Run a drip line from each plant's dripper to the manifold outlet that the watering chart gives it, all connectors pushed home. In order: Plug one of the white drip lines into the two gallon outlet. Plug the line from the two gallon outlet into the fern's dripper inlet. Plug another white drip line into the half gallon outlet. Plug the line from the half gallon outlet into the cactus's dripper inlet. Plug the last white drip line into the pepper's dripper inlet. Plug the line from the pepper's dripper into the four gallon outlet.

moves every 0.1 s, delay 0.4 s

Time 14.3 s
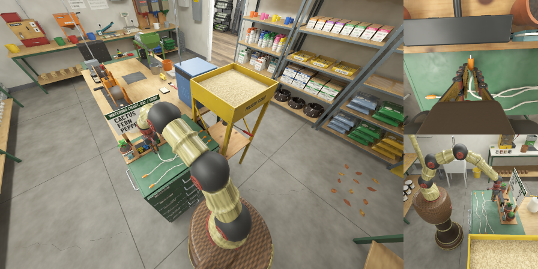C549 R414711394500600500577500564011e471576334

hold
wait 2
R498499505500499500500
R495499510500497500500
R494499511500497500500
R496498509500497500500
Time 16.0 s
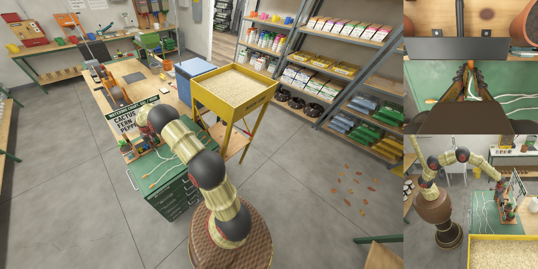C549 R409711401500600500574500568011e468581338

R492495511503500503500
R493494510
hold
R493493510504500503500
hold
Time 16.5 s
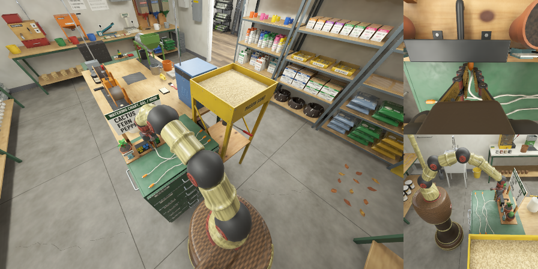C549 R407711403500600500574500568011e466583340

hold
R493493511
R492492512
R492492512504500504500
hold
hold
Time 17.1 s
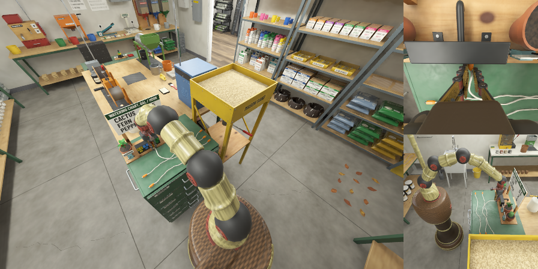C549 R407711403501600500573500568011e465584341

R496495507503501502500
R499497503502501501500
R501498501501500501500
R503499499500500501500
R503500499
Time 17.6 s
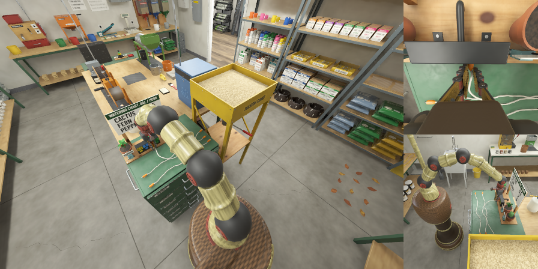C549 R407711404500600499573500568011e465584341

hold
hold
R502499500500500500515
hold
hold
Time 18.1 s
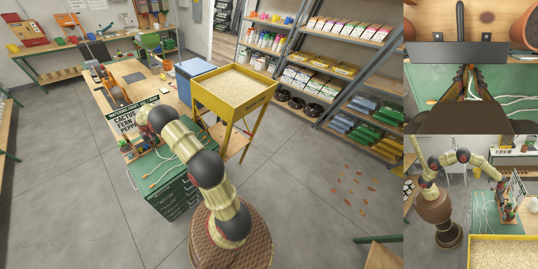C549 R408711402500600499574500568011e467582338

R502497500501501500523
R506487498
R511477497500503500500
R524475503500508500500
R534481512500514500500
R540490519500518500500
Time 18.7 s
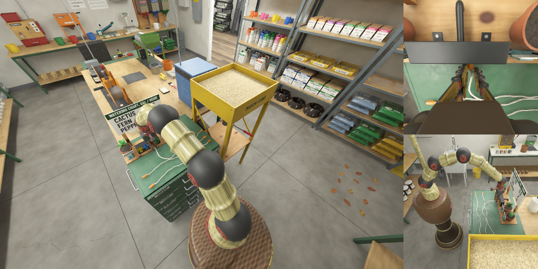C549 R409711401500600500574500567019e468582338

R540497523499519500500
R539500523499519500500
R539499523500520500500
R539498521501520499500
R540497521501519499500
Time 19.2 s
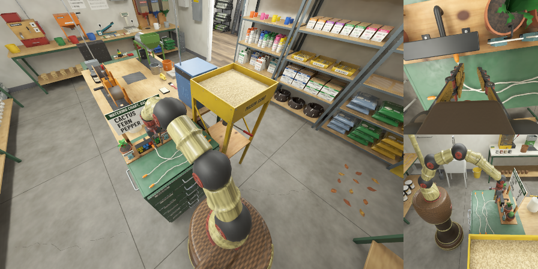C549 R421702406500600501585500553034e476574338

R539498522500519499500
R539498522500519500500
R539499522500519500500
R539499522500519500500
R539499522500519499500
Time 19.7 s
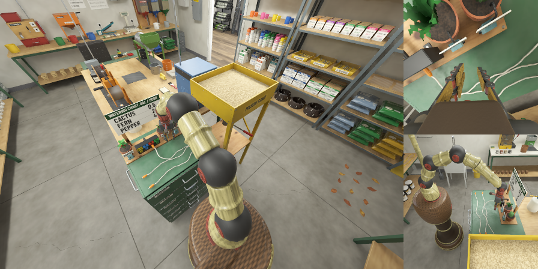C549 R440703417500600500598500520034e486573343

R538498521501519499500
R538497521501519499500
R538497521501520500500
R538498522500520500500
R538499522500519499500
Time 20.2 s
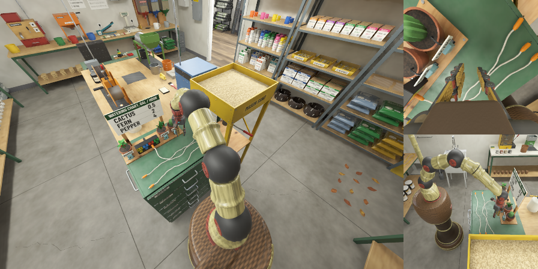C549 R460703430500600499599500485034e495574350

R537499521501518499500
R535499519501518499500
R529497516501515500500
R522497511500511500500
R512497505500506500500
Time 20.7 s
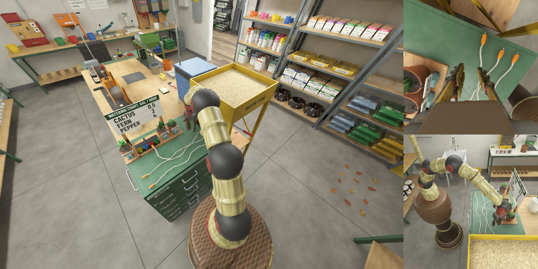C549 R480703442500600499587500452034e505578356

hold
R499499498501500499500
hold
hold
hold
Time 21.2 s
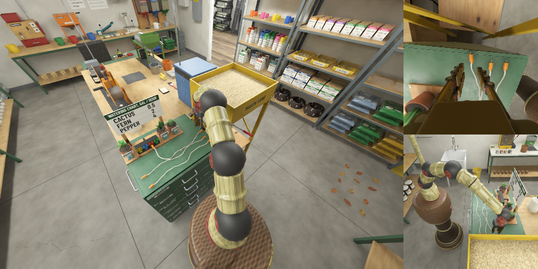C549 R493703450499600499574500432034e511581360

hold
R500498497
R500497496
hold
hold
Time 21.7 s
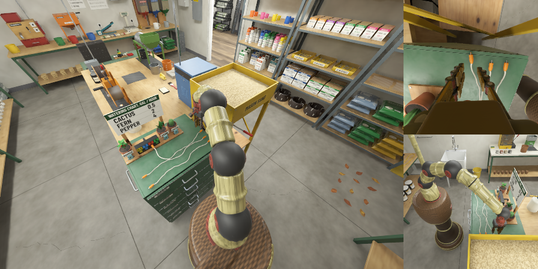C549 R493703450500600500574500432034e511581360

hold
hold
R500509498500498500500
R501519497500496500500
R501529496500495500500
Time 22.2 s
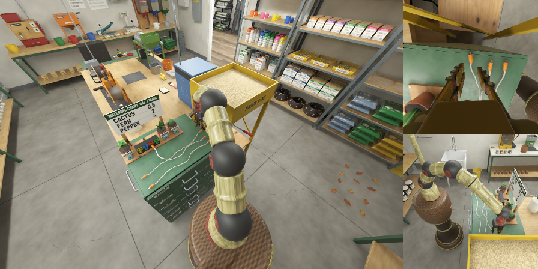C549 R493703450500600500574500432034e511580360

R501530499500496500500
R500526498500497500500
R500516498501499500466
R500506498
R500501497
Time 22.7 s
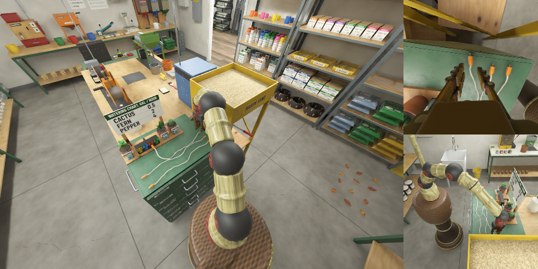C549 R494712449500600500577500436034e511584362

R500499498
hold
hold
hold
hold
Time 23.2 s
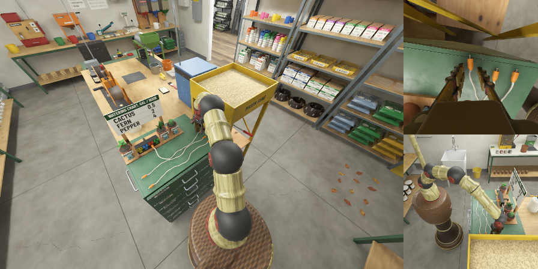C549 R494719449500600500578500438034e510589364

hold
hold
hold
R500485498
R499471498500499500500
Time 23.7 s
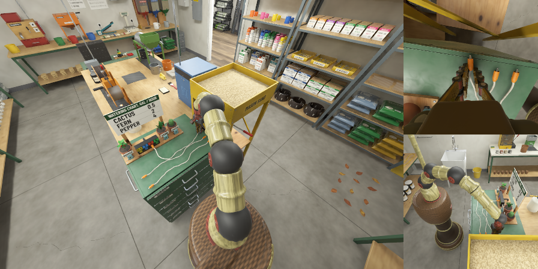C549 R494719449500600500578500438012e510589364

R494458495500496500500
R488457489499491500500
R480468485500486500500
R475485481500482500500
R472497479499480500500
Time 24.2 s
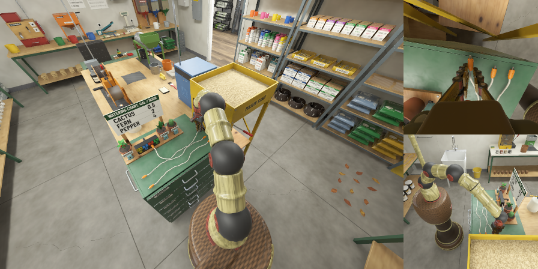C550 R494712449500600500579500438011e511586362

R472498480499480500500
R472499479499480501500
R473498478500480501500
R473497478500480500500
R473497478500480500500
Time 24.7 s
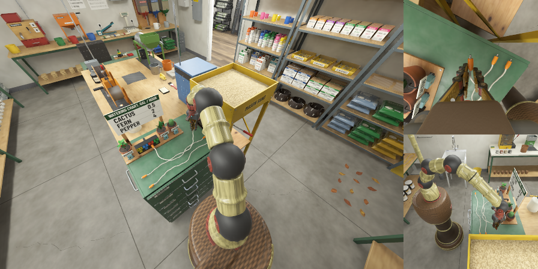C549 R482702441500600500593500464011e506576355

R472498479500480500500
R472499479500480501500
R473499479499481501500
R473498479499481500500
R473497479500480500500
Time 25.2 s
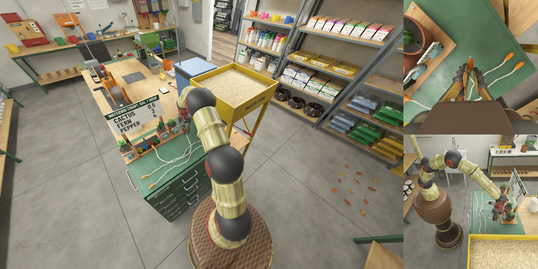C549 R468702431500600500600500499011e500573350

R473498479500480501500
R473498479500480501500
R472499481500480500500
R472507485500482500500
R474517490499485501500
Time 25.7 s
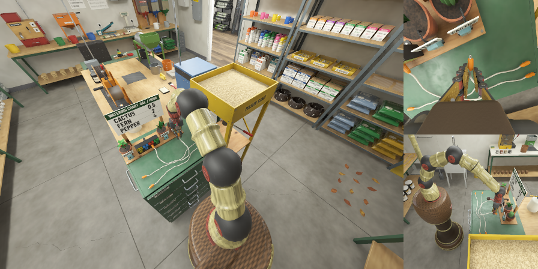C549 R454702420500600500594500535011e493570344

R481522498499490501500
R489521504
R496512504
hold
hold
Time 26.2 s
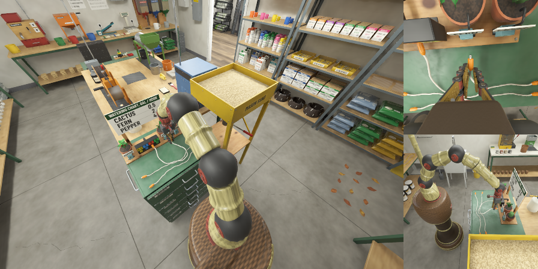C549 R439706414500600500578500563011e485572342

hold
hold
R497500505500499500500
R494500510
R493499511501498500500
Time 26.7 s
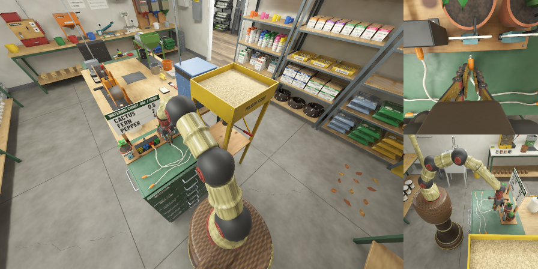C549 R437711414500600500577501564011e483577344

R495498509
R497497505
R498497503
R498497503
R498497503501500500500
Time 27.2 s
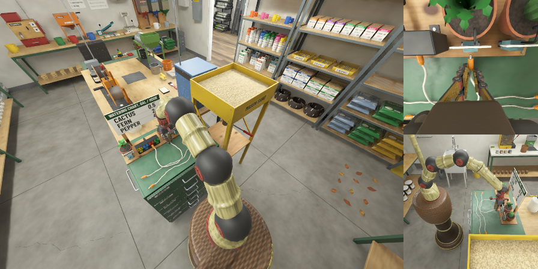C549 R435712418500600500576500566011e482580346

R497497503
R497496504501500501500
R496496505
R496495506502500502500
R495495507
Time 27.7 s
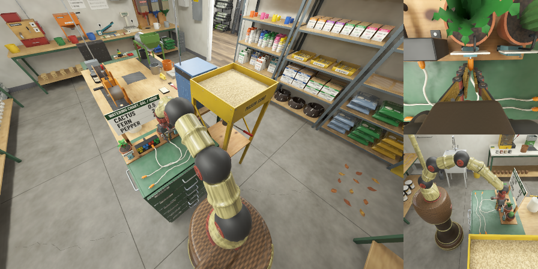C549 R433711420500600501575499566011e480581347

R494495508
R494494508
R494493508503500502500
hold
hold
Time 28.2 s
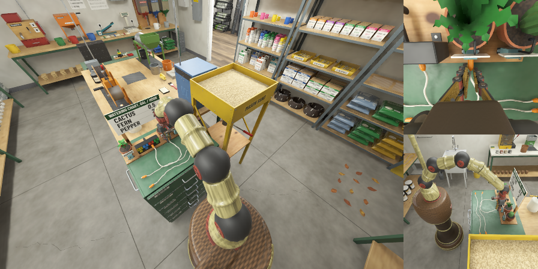C549 R432711422500600500575500566011e479582348

R497495504502500502500
R500497501501500501500
R502498498500500500500
R503499497
hold
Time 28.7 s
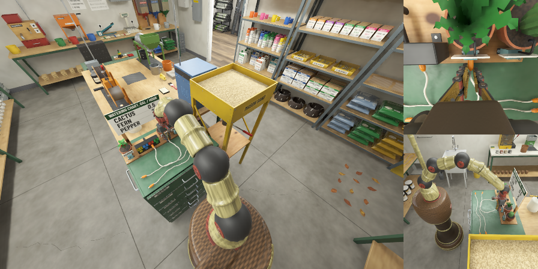C549 R431711423500600500575500566011e478584350

hold
hold
R502498497499500500514
R501498498
R501498498500500500500
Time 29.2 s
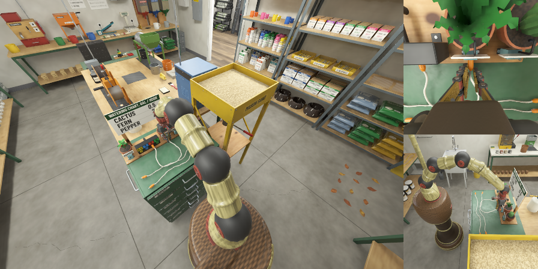C549 R433711421500600500575500566011e480582347

R501496498500500500522
R502487495500499500500
R503479490500498500500
R500477479500493500500
R495481469500487500500
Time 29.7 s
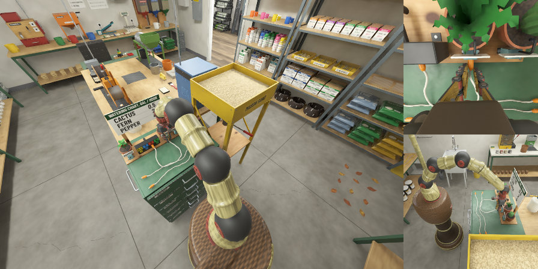C549 R433712421500600500575500566016e480582347

R490488464500483500500
R487495463500482499500
R486499464499482499500
R486500465499481500500
R487499465499481500500
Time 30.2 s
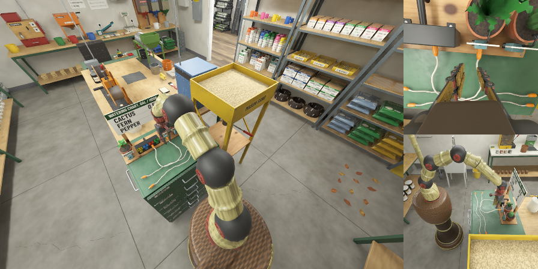C549 R431703411499600501566500575034e481574341

R488498464500482500500
R487497464500482501500
R488498464499482500500
R488499465499481500500
R487499466499481500500
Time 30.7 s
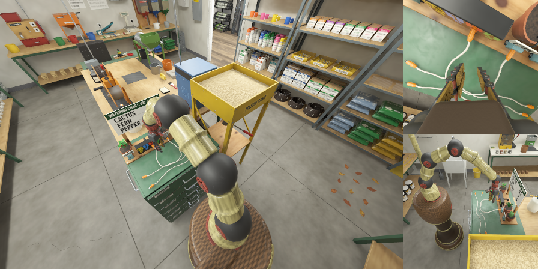C549 R424703393501600500537499593034e479568331

R487499465499482500500
R487498464500482501500
R488498464500482501500
R489498464499482500500
R488498466499482500500
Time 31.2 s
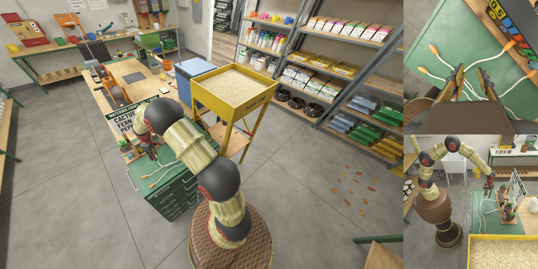C549 R417703375501600500504499600034e475564322

R488499468499483500500
R490499474499486500500
R493498481500489501500
R498498489500494501500
hold
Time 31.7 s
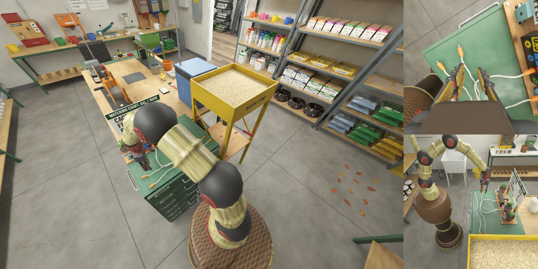C549 R410703356500600501471499596034e472561313

R502498499499500500500
hold
hold
hold
hold
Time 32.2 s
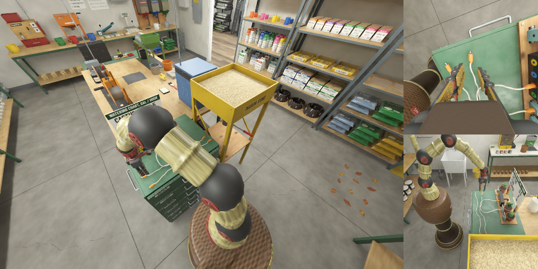C549 R407703350500600501459499591034e471560309

R503498500
R503498501
hold
hold
hold
R501509500500499500500
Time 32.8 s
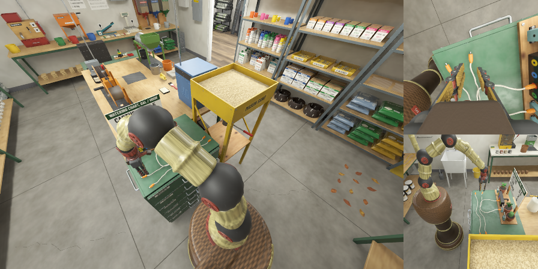C549 R407703350500600500459500591034e471560309

R501519500500498500500
R501529499500498500500
R500530500500498501500
R501526499
R502516500500499500466
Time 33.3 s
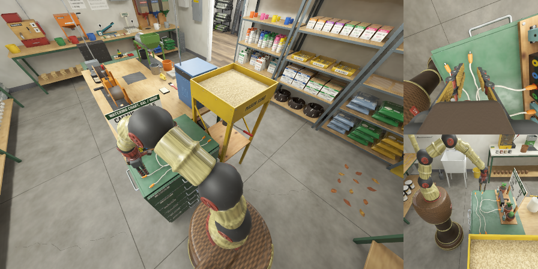C549 R407706350500600500458500591034e470561310

R502507500
R502502499
hold
hold
hold
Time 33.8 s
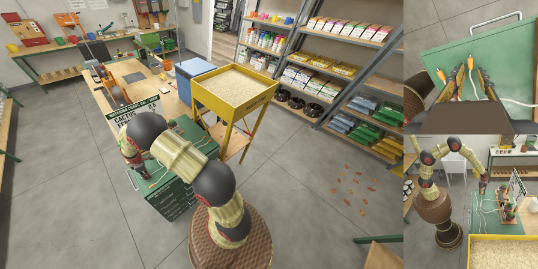C549 R407719350501600500456501590034e465569313

hold
hold
hold
R502486500
R502473501500501501500
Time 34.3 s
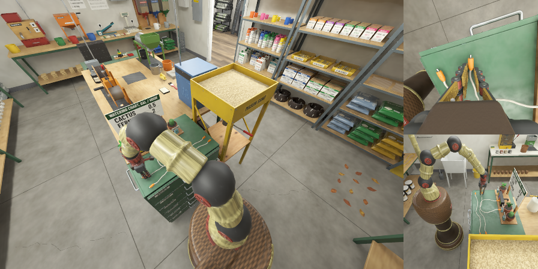C549 R407719350501600500456500590013e464570313

R500459503501504501500
R501456505500508500500
R498467510500513500500
R498485513500518499500
R497497515500520499500
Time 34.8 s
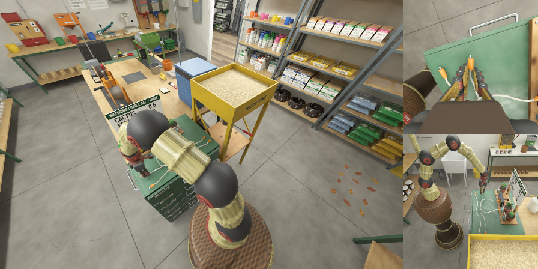C549 R407712350500600500457500590011e467566312

R497498515500520500500
R498498514500519501500
R499497513500519501500
R499498513501519500500
R499498514501520500500
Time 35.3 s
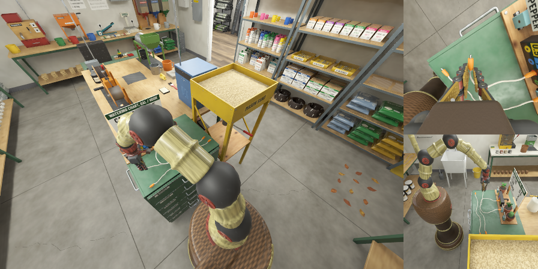C549 R405702356501600500484500599011e470562312

R498499514500520500500
R497498514500519500500
R498498514500519500500
R498498514501519500500
R499498513501520500500
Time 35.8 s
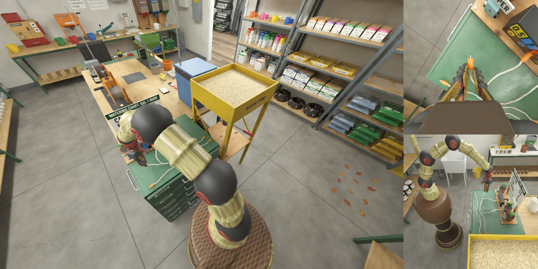C549 R403702363500600500519500598011e469564315

R499498513501520500500
R498497514500519501500
R497500514500519501500
R495508516500518500500
R494516517500515500500
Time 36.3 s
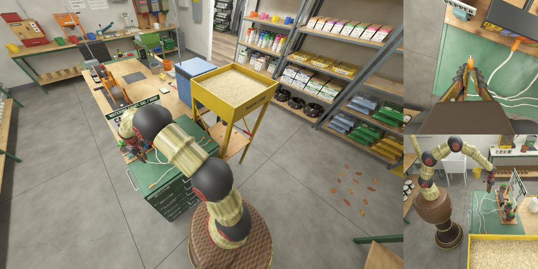C549 R401702370501600500552499585011e468567319

R494522515500509500500
R494520511501504501500
R498511504
R501502500
hold
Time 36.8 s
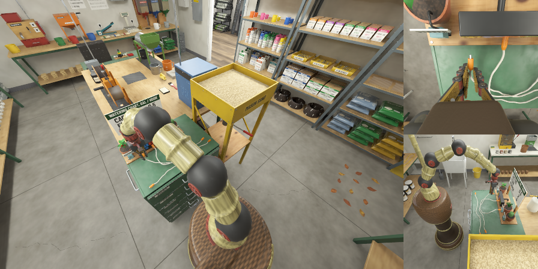C549 R398707378501600500576500565011e464573325

hold
R501499501
R497499506500499500500
R493498510499498500500
R493498511499498500500
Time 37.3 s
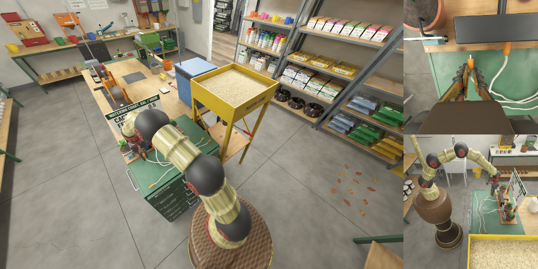C549 R397711380500600501577500564011e462577327

R495499509500498500500
R497498506
R498496503
R498496503501500501500
R498497503
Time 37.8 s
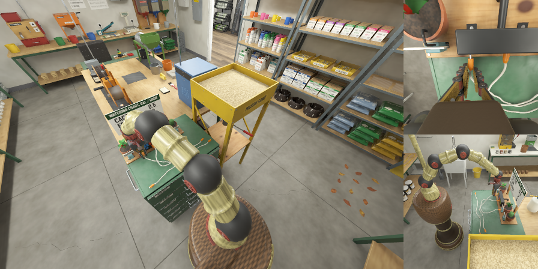C549 R394712384500600499575500566011e461581329

R497497505501500501500
R496496506
R496496507502500502500
R495495507
R494495508
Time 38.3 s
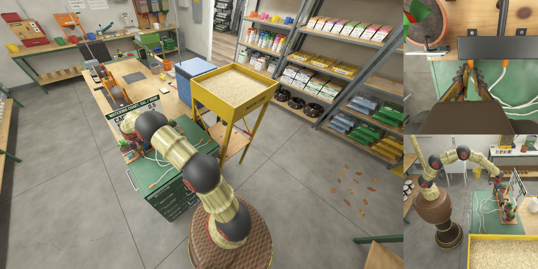C549 R392711386500600500575500566011e459582330

R493495510
R492494511503500503500
R492494511
hold
R493493509
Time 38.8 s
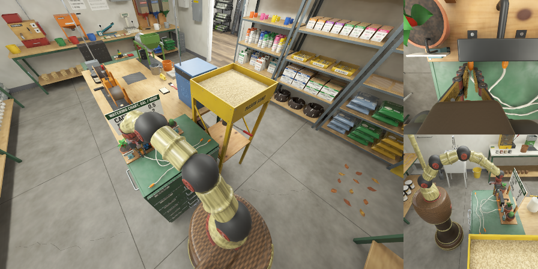C549 R391711388501600500575500567011e458584332

hold
hold
R497495505502500503500
R500497502501500501500
R502498500
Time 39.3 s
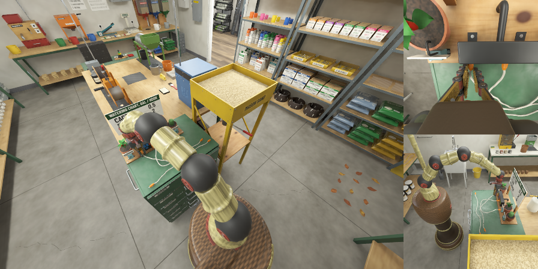C549 R390711389501600500575500567011e457585333

R503499498500501500500
R504499498
hold
R504499498500500500500
hold
hold
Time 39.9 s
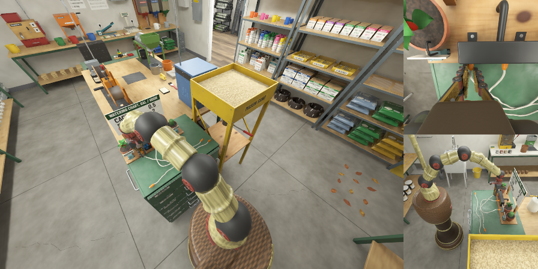C549 R391711387501600500575500566011e459584331

R503499499500500500515
R502498500
hold
R503497499500501500523
R507487498
R513477497500503500500
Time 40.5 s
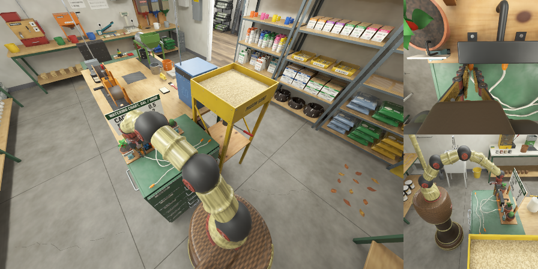C549 R392711387500600500575500567011e460583330

R528476502500508500500
R543482509500514500500
R552490516500518500500
R553495519500520500500
R553499519500520500500
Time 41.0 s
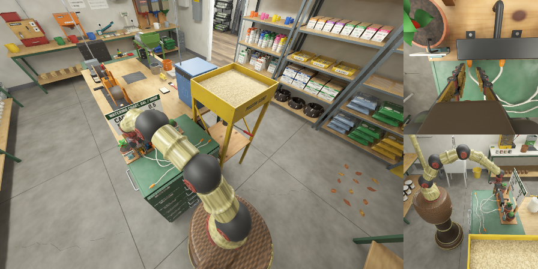C549 R394707386500600500576500565033e462579329

R552499519500519500500
R552498518500519499500
R553498518500520499500
R553497519500520499500
R554499519500520499500
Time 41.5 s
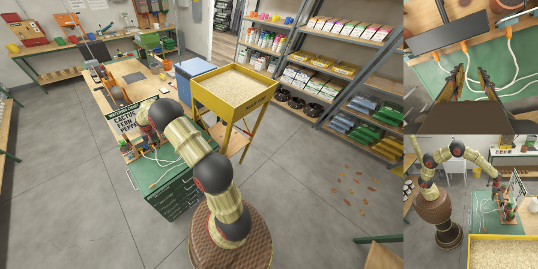C549 R418703394499600500592501539034e475570331

R553499519500520499500
R553499519500520499500
R552498519501519500500
R552498518501519500500
R552498518500520499500
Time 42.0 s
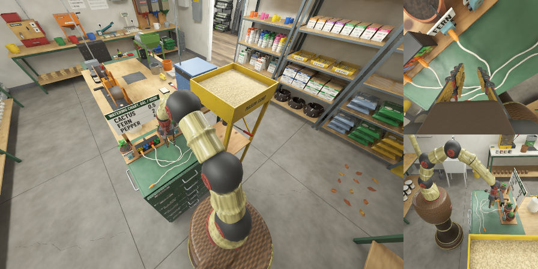C549 R444703404500600500600500504034e488566336

R552498518500520499500
R551498518500519499500
R548498517500518499500
R540498514500515499500
R530499510501512499500
